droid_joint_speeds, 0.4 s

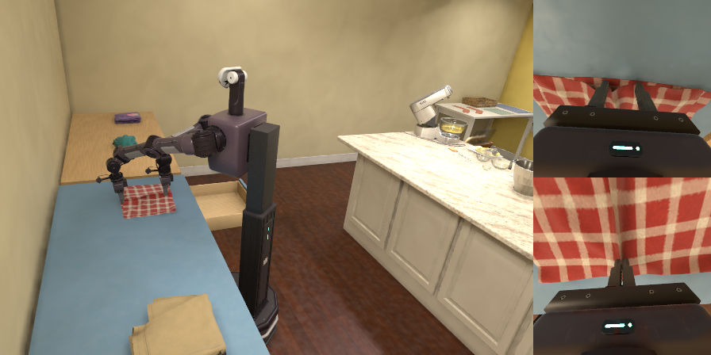R joints 76 3 -104 68 -71 -8 106, 480 25 827, 0 0 -100, 75 -66 0, 2. L joints 77 0 -142 17 -54 49 -4, 633 197 815, -9 -10 -99, 75 -66 0, 48. Torso joints 780. Base. Camera -808 1471 1846, 38 -82 -42, -89 -45 8

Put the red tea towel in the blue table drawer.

[0.00, 0.00, 0.00, 0.00, 0.00, 0.00, 0.00, 1.00, 0.02, 0.03, 0.10, 0.05, -0.07, -0.09, -0.07, 0.56, 0.000, 0.000, 0.000, 0.000]
